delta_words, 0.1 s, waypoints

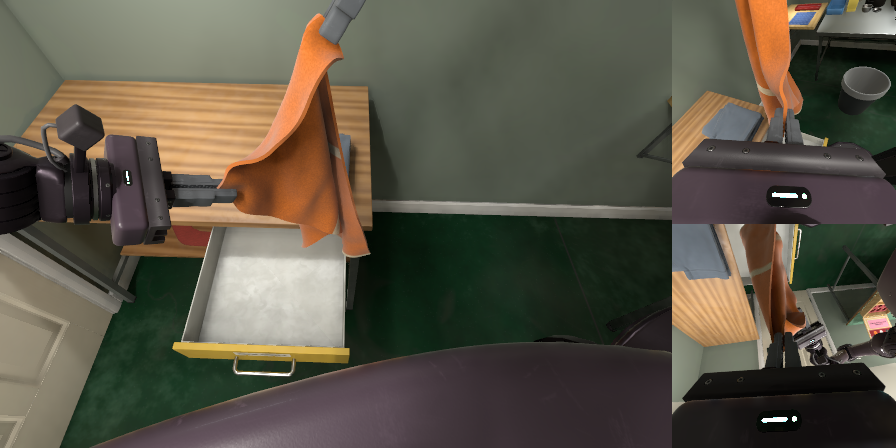R -2 166 336, -55 82 -15, 8 -13 -99, 3. L -141 329 259, 78 50 38, 31 22 -92, 3. Base. Head -14 57. Camera 1575, 0 84 54, 100 0 0

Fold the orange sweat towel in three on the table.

R right 2 down 2 away 8 tipnear 3 cw 15 close 1 L left 8 up 8 away 8 tipaway 3 ccw 3 tipleft 4 close 1 B501499501 E498497
